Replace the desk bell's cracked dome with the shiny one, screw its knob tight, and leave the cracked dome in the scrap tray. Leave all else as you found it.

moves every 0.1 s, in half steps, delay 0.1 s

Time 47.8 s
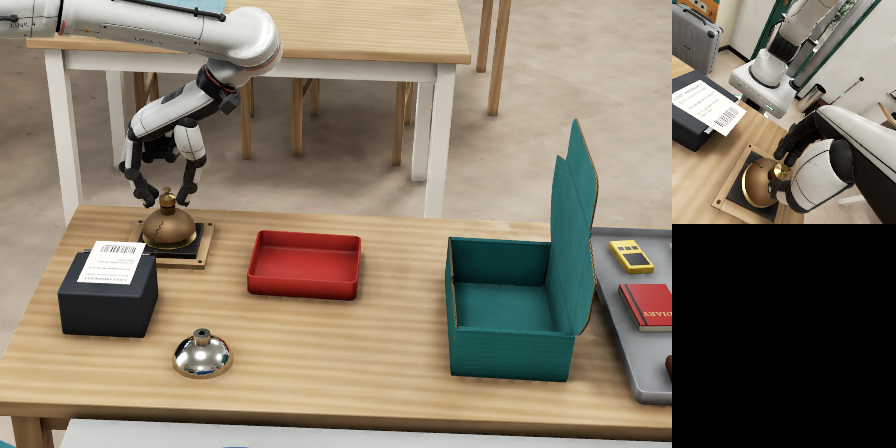C530 R439690607500600499400500507031t521541677i534593678m508592678r486557594l470555585e374612585

hold
Rt500503500i500497500m500497500
R499498498500498500500t500505500i500495500m500495500
R499498496500496500500t500505500
R499498496502494499500t500505500i500495500m500495500
Rt500499500i500495500m500495500
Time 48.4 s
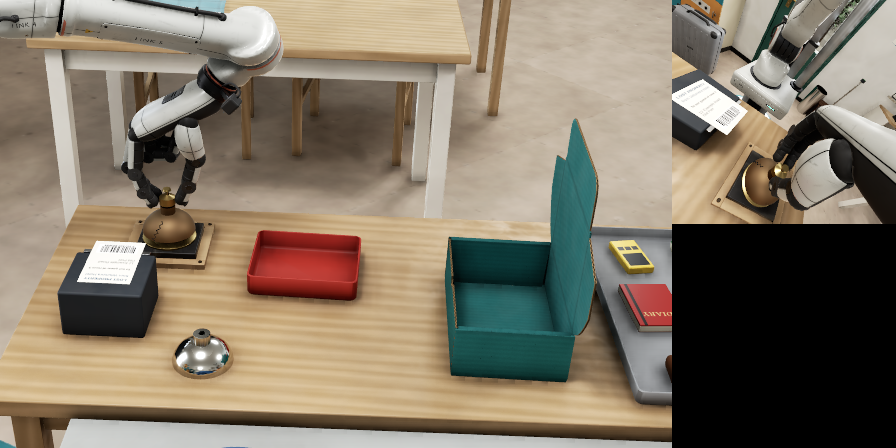C530 R439690607500600500400500505022t521545677i534588678m508588678r486557594l470555585e375612585

R497498497500496500500i500495500m500499500
R499500498500496500500i500495500
R499500498500492500500i500495500
R499498498500476500500t501504499i500499499m500498499
R497498500500454500500t501509498i499497498m500495498r500500497l500500498
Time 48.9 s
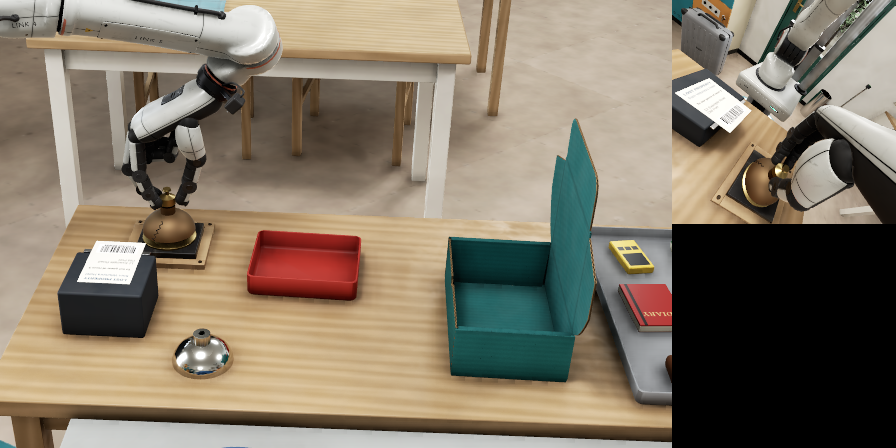C530 R439690607500600500400500500020t521543677i534583679m508587678r486557594l470555585e374612585

R497498500500428500500t501513497i499495498m500493498r500500496l501500496
R497498500500406500500t500512497m500494498r500500496
R497498500499398498500t500512497r500500496l501501496
R499498498499394498500r500500496l501501496
R497498497497396500500r500501496
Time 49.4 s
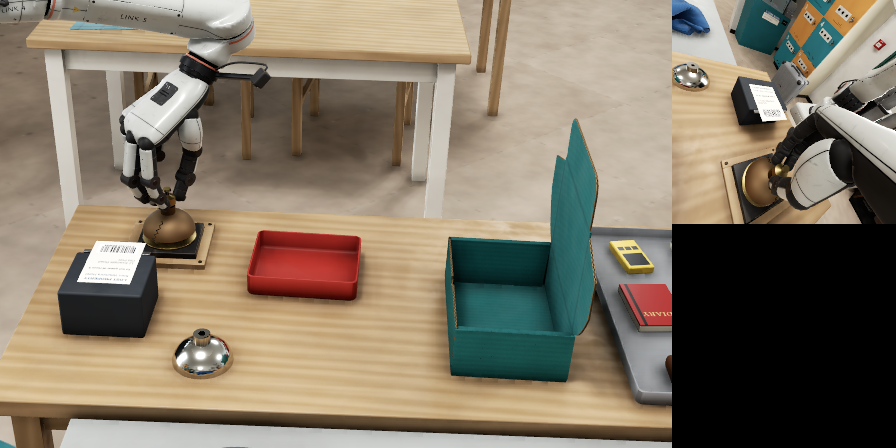C530 R440691607500600501424501435016t522546676i534582678m508584678r486557589l470556580e368609591

R497498497497396500500m500495498r500501496l500501497
R497498497500396500500r500501496l500501497
R497498497502396499500
R497498497500396497500t499513496r499501497l500501497
R496498495500394497500
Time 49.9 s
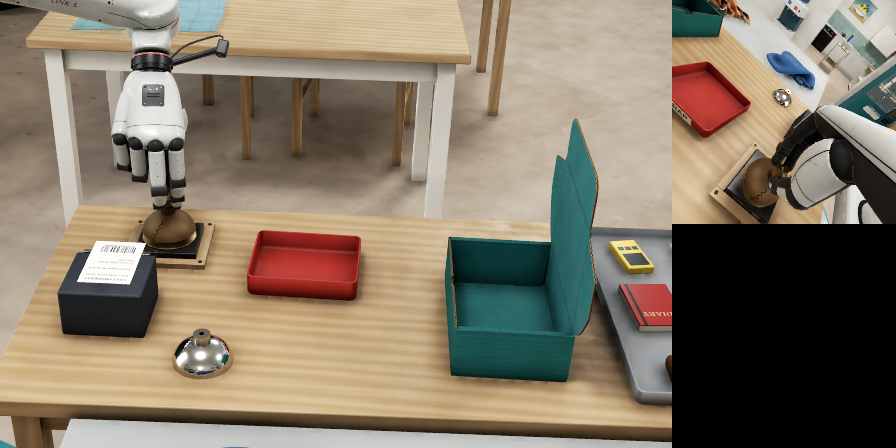C530 R440690608499600500522501402016t522545677i534581678m508584677r487558583l470558575e347599587

R496498495502396499500
R496498495502402499500r500502499l500501499
R496498495502410496500
R495498497503416497500
R496498495503428497500t497513497r499502499
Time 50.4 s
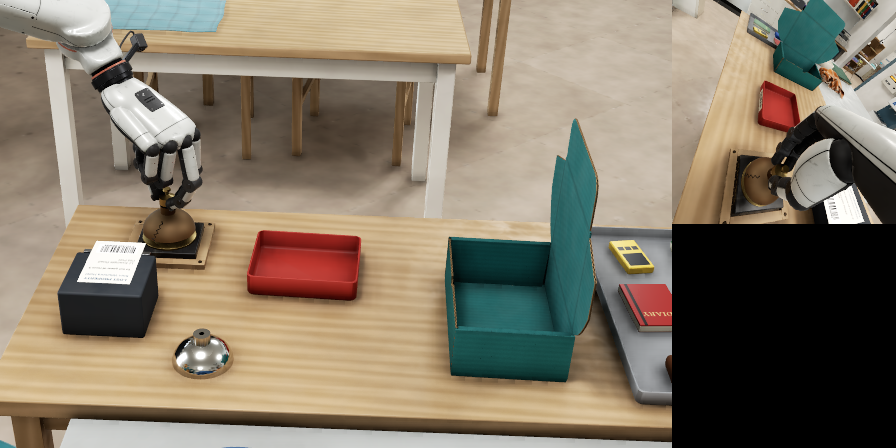C530 R440690608499600499591501459016t523546676i534582678m509584677r486560580l469559573e324594571

R498500494503438497500
R498498494502446499500
R498498494502454499500
R499500496504460499500
R499500496504462499500
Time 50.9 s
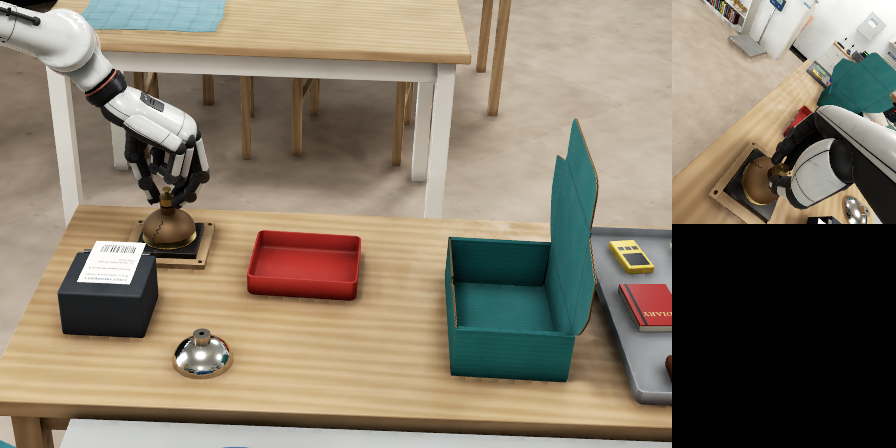C530 R439690608500600499599500511016t522547677i534582678m509585678r485561580l469560572e315594568

R501498494502464499500
R501498494502464499500
R499498496503464500500
R499498496503462500500
R502498496503460500500
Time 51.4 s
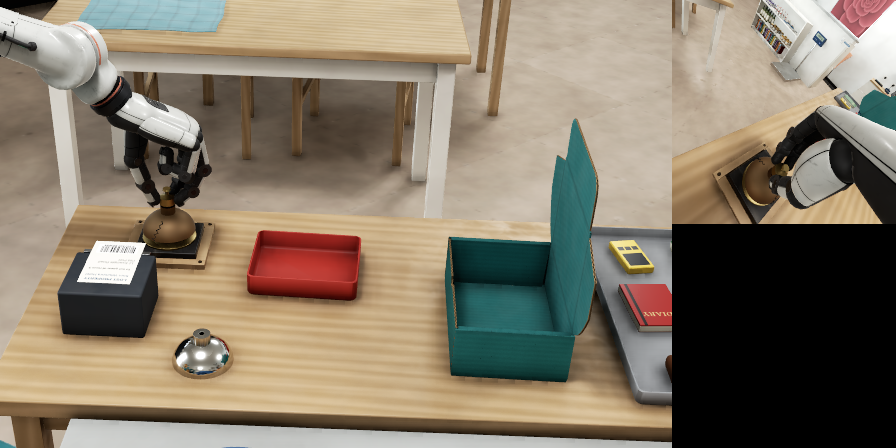C530 R439690608500600500590500545016t522547677i534582678m509585678r485561580l469559572e315594569

R502498496503456500500
R502498496503450500500
R500498497503446500500
R500498497501438502500t497511496
R500498497501432502500
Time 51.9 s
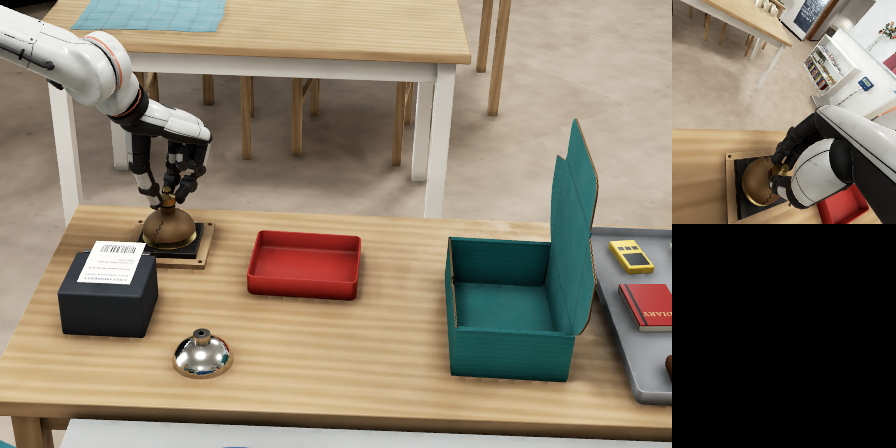C530 R439690608500600500560500580016t522547677i534582678m509585678r485561580l469559572e324594571

R502498496503424500500
R500496497503416500500
R500496497501412502500
R500498497501408504500
R502500499501418504500
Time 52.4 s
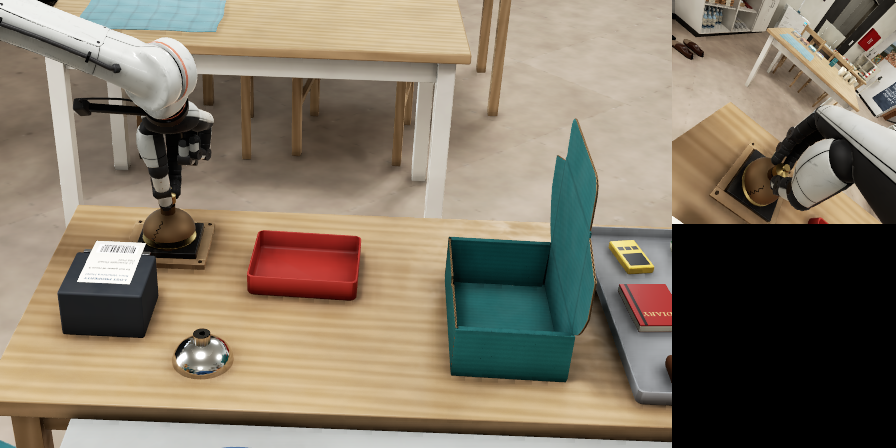C530 R439690607502600500487500599016t519547676i534582678m509586678r485561580l469559572e346597571

R502500499501432504500
R500496500500454503500t501510497m500492497
R500494500500480503500
R500494500
Rt501508498i499497499m500493497
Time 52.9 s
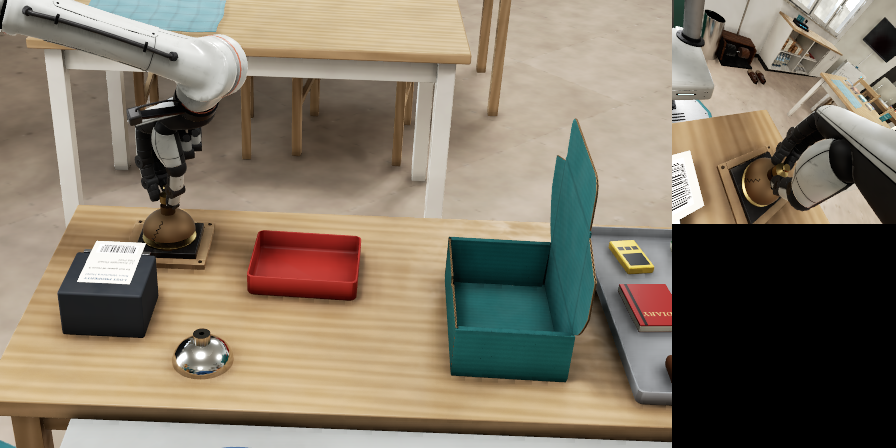C530 R439690607501600501445500584016t520547676i534582678m509586678r485561580l469559572e361603574

Rt501507499m500494498
Rt500508498m500493497
Rt500508498m500494498
R499488498500502500500t500507498i499497499
R500472500500506500500
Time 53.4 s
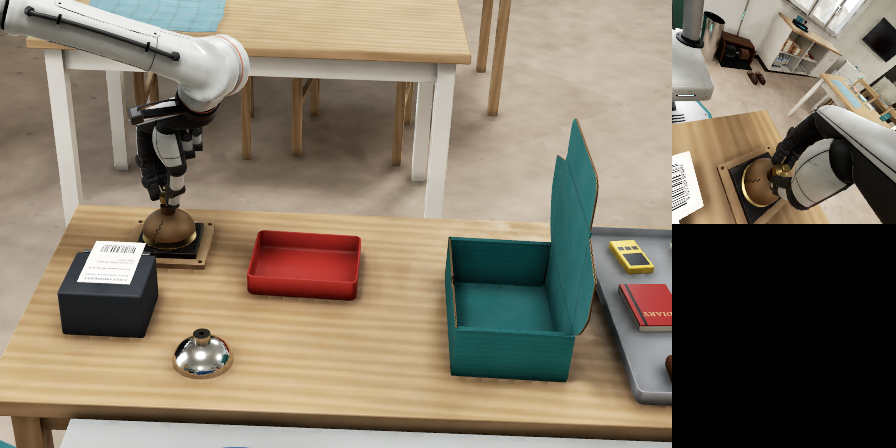C530 R439689607500600500446499584016t520546676i534582678m509586678r485561580l469559572e362603574

R518470506500514500500
R548482515500524500500
R569508521500532500500t501509498m499494497
R574530524499540498500t501510498m499493497
R570548522500544497500t501512497i499496499
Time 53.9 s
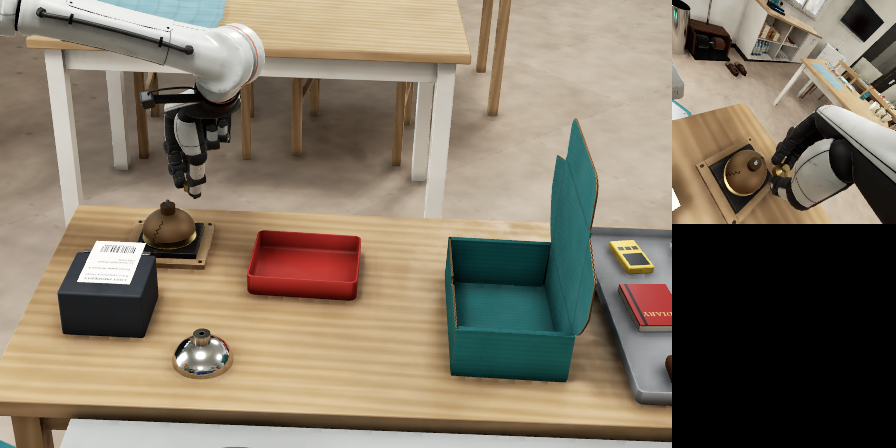C530 R450687611499600500464500593016t520546676i534582678m509585678r485561580l469559572e366605574

R564560518502544496500t501511497i499496498
R553568511501540494500
R540570508501534494500
R526562507501526494500
R513548503502516496500
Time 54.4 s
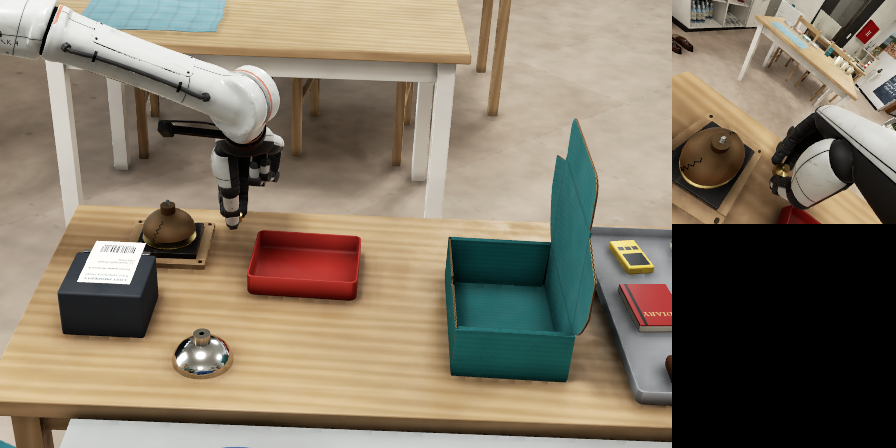C530 R466704615498600499499501600016t521547676i534582677m508585678r485561580l469559572e373610575

R503528500502508496500
hold
hold
Rt500509497i499497499
Rt500507498m500495498
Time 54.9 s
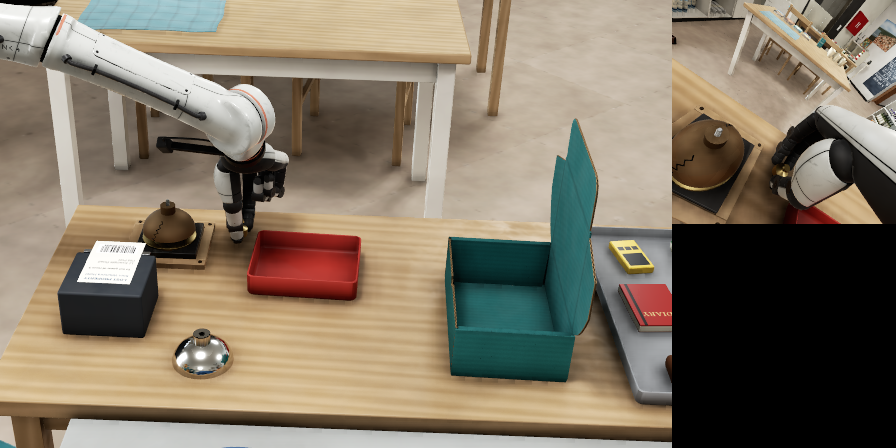C530 R467709616500600500505500600016t521547676i534582677m508585678r485561580l469559572e374610575

R499500498
R499504498i499498500
R499508498
R497508500
R497506500
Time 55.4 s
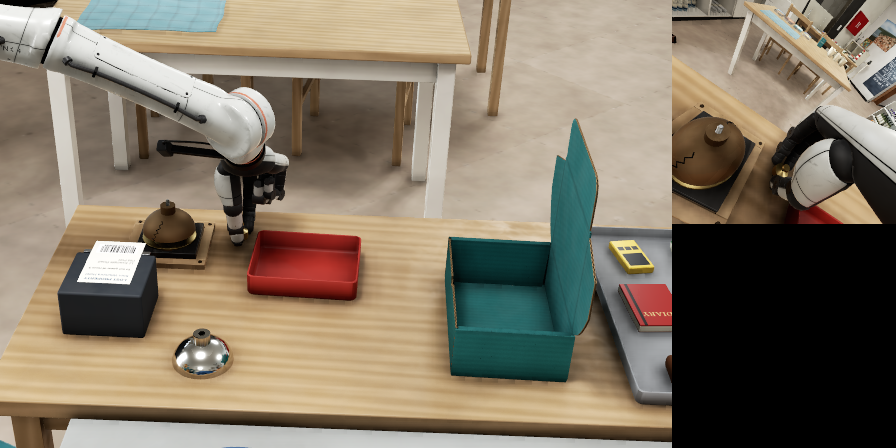C530 R467711616500600500505500600016t521546676i534583678m508585678r485561580l469559572e374611575

R499498498t500509498i499496499m500494497
hold
hold
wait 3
R497498500500502500500t500505499i500498499m500497499
R497498500500504500500t500501500i500499500m500499500
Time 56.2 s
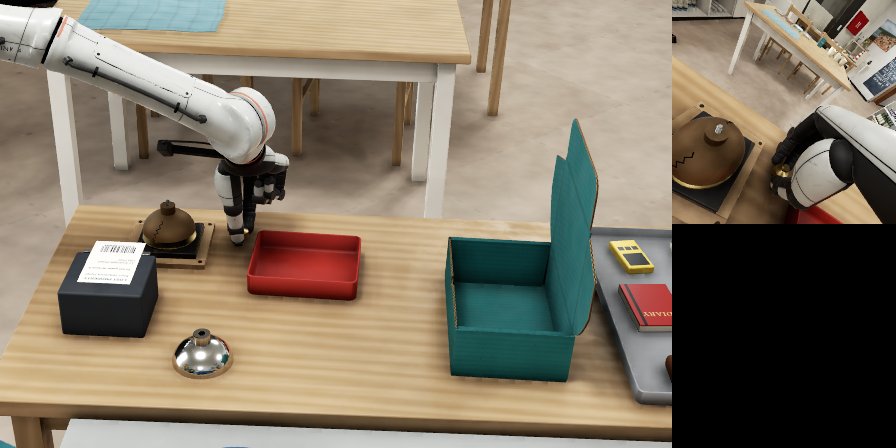C530 R467710615500600500505500600016t521546676i533582678m508585678r485561580l469559572e374611575

R496498498500504500500t500499500i500501500m500501500
R497498497500504500500t500498500i500502500m500501500
R499498498t500498500i500503500m500502500
R499496498502504499500t500497500i500503500m500502500
R499478498502508499500t501493500i500510500m500507500r500499502l500499502
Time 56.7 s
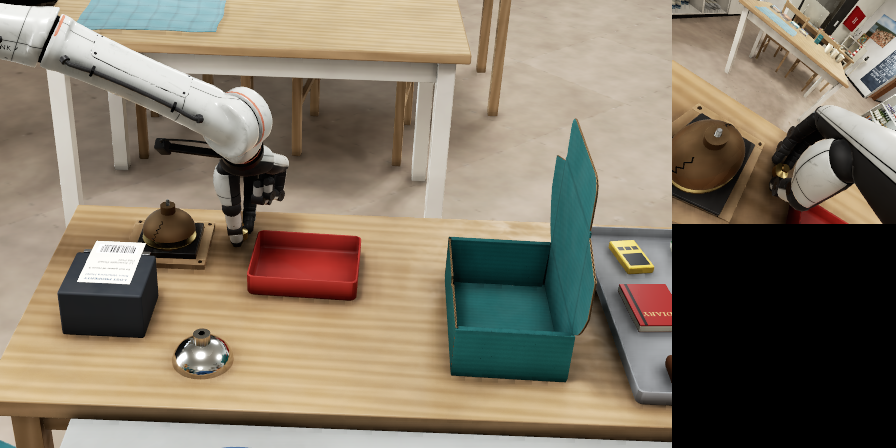C530 R467710615500600500508500600020t520544676i534585678m508587678r485561580l469559572e373610575

R496456498500514500500r500500505l501497507
R489430496499526498500t501497500i500506500m501504500r500498505l501498505
R476412493499538498500r500497509l502497505
R456410487500546500500t500501500l501498504
R438426481498550501500r500501505l501498504
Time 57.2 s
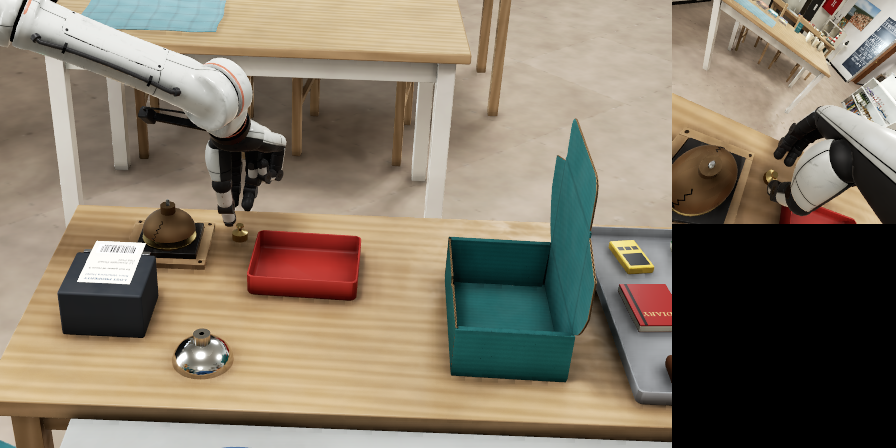C530 R465697615500600500528500596034t521538676i534594678m509594678r486559586l469556579e362603574

R423448475498552501500r500500503
R412466474500552500500r500500503l501500502
R418494476500546500500r500499502
R432526481498538501500l500501502
R456546487497530503500
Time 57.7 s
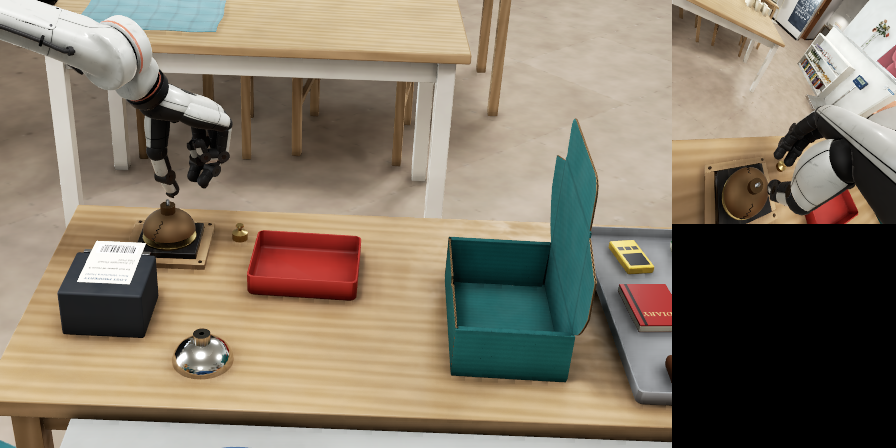C530 R445685609501600501569499572034t521539676i534594678m509594678r486558593l470555583e327594571

R479544494497518503500
R496528498498508501500
R500514497
hold
R499498498
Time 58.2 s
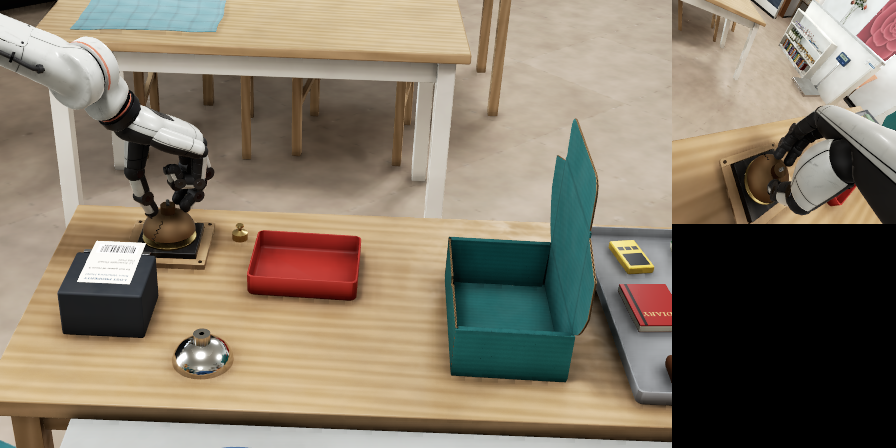C530 R439694607500600500580500560034t521539676i534594678m509594678r486557594l469555585e320594570

hold
hold
hold
R500498500
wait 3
Rt500505500i500494500m500494500
hold
Ri500494500m500494500
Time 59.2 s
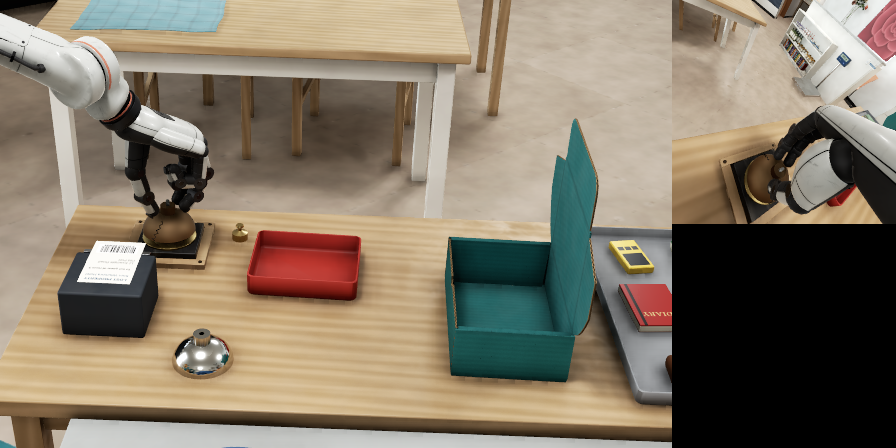C530 R439694608500600500580500560028t521541677i534591678m509591678r486557594l469555585e321594571

Rt500504500i500494500m500494500
Ri500494500m500494500
Rt500504500i500494500m500494500
Rt500499500i500494499m500499499
Rt500504499i499498499m500497498
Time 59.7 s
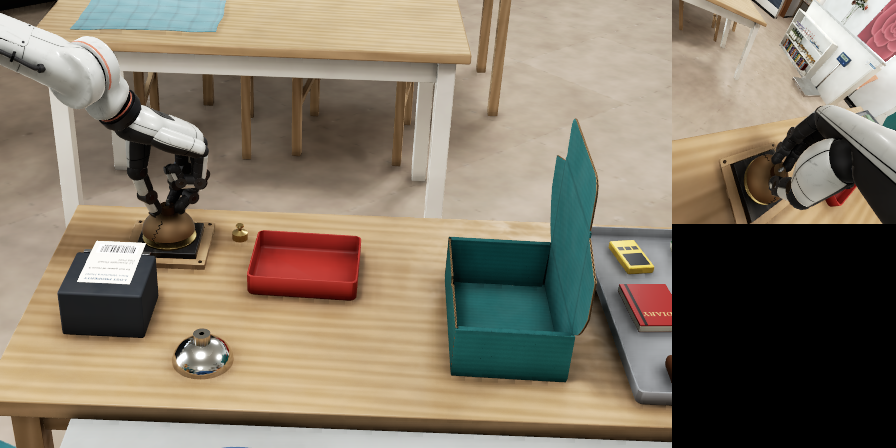C530 R439694608500600500580500560017t522545677i534583679m509584679r486557594l469555585e321594571

Rt501510497i499496498m499495497r500500497l501501497
Rt501514496i498495498m499493497r500500496l501501496
Rt501510497i499496499m499494498r500500496
Rr500500496l501501496
Ri499495498m500495498r500500496
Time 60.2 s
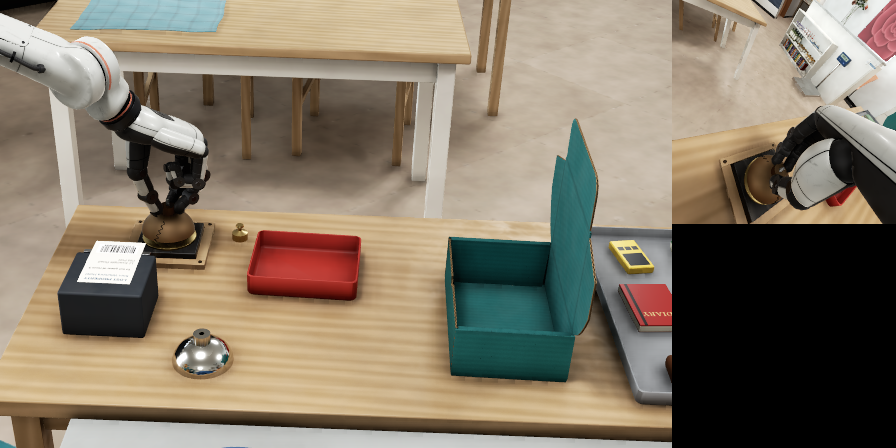C530 R439694608500600500580500560014t521547676i534582678m508583678r486557590l470556581e321594571

Rr500501496l501501497
Rr500501496l500501497
R500490500
R500472500r500501496l500501497
R502448499499502498500
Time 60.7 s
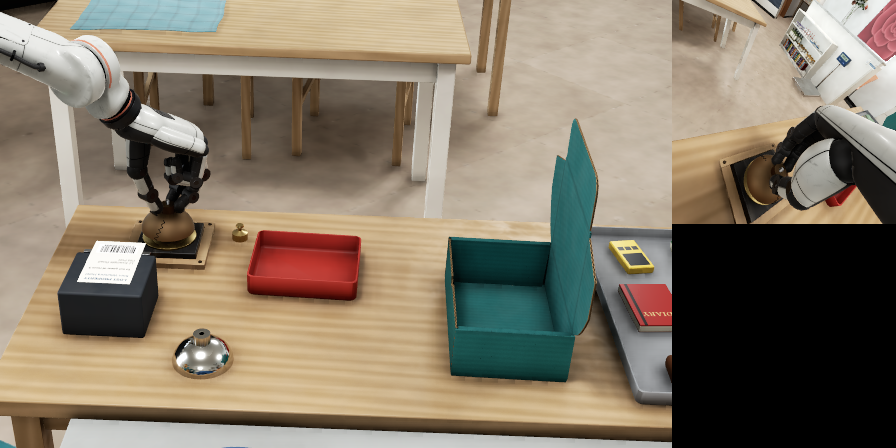C530 R439693608500600500580500560013t521547676i534582678m508582678r486558584l470558576e320594570

R505424496t501510498m500495498r499501497l500501497
R528424490500504500500t501512497i499494498m500494498r499502498
R562446478t501513496i499493498m500493497
R590478470501504502500t501513496r500502499
R601504466501506502500i498493498
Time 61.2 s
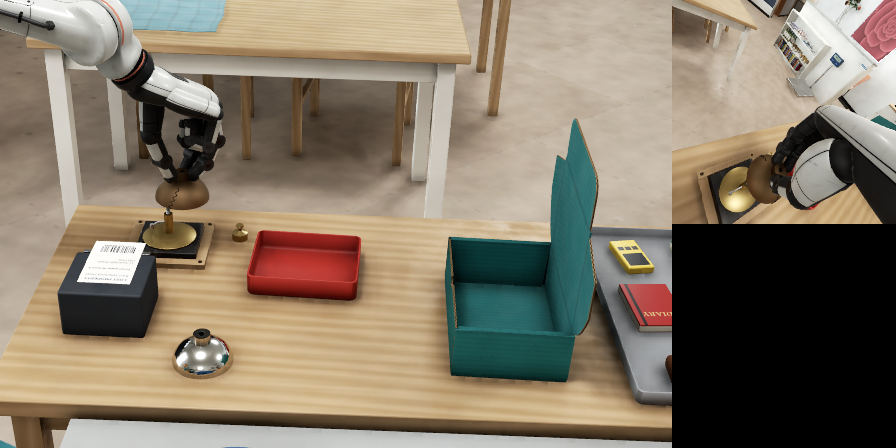C530 R446677605500600499581500558013t521548676i534582678m509582678r486560580l469559572e322594571

R603520465500506500500
R601522466500506497500
R601520466499506496500
R604520463499506496500
R600524467500504497500
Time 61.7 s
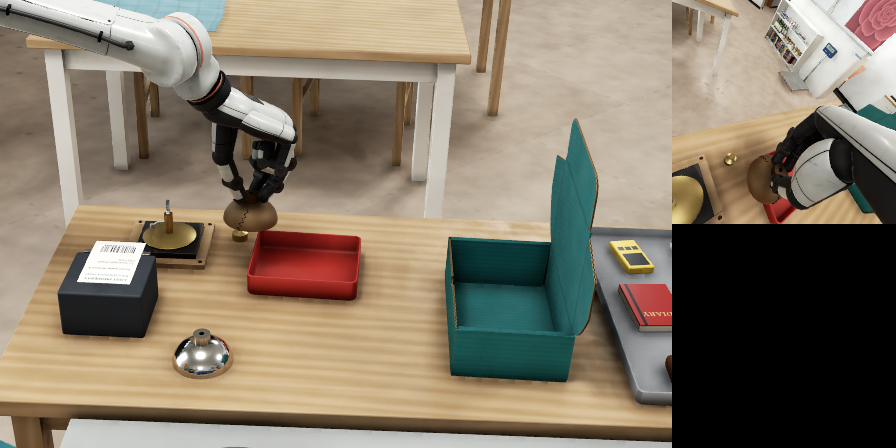C530 R474681596499600500584501554013t521548676i534582678m509582678r486561580l469559572e349598571

R590526470500504497500
R566530477
R537532485
R515524493
R503510497
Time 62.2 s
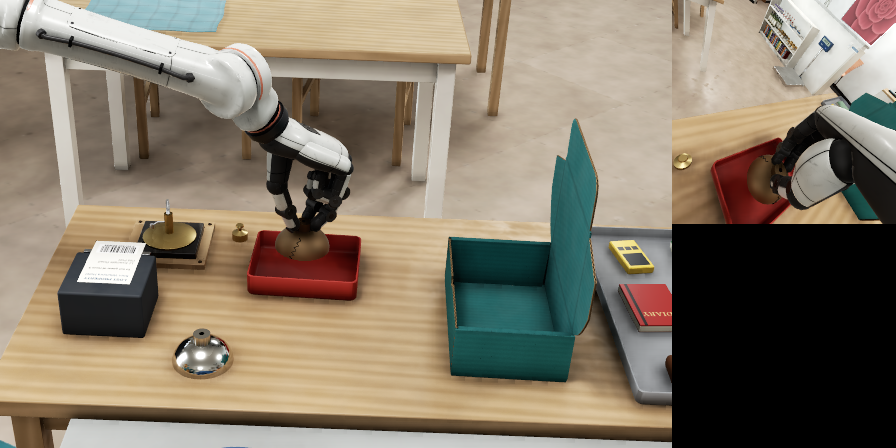C530 R495689589498600500585502552013t521548676i534582678m509582678r486561580l469559572e369607570

hold
hold
hold
R497510500
R497524500
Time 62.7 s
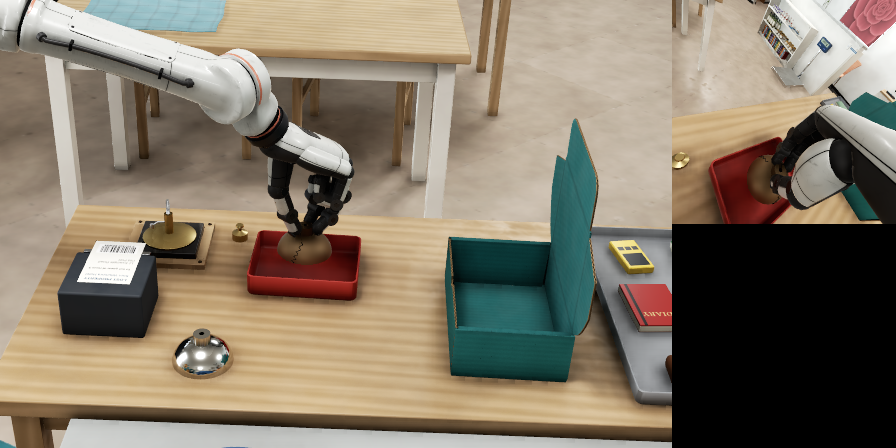C530 R496691589500600500586500552013t521548676i534582678m509582678r486561580l469559572e369607570

R497538500
R499542498
R497536500
R497524500
R499510498
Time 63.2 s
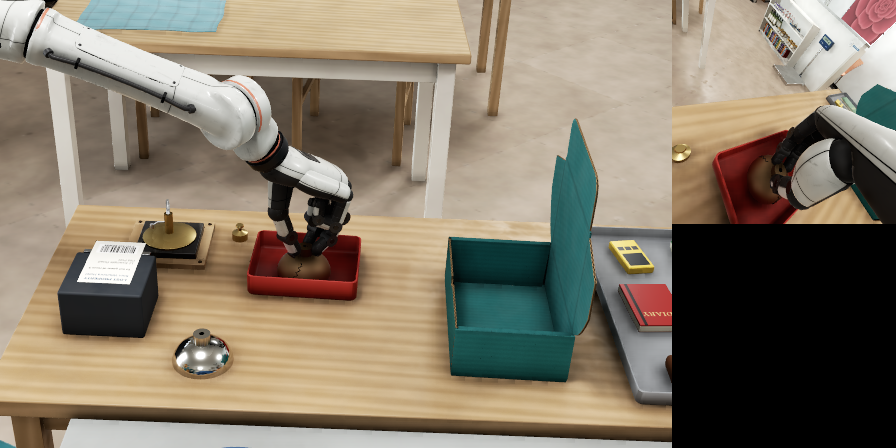C530 R496701589500600500586501552013t521548676i534582678m509582678r486561580l469559572e371608570

hold
hold
R497502500500502500500
hold
R497502500500500500500
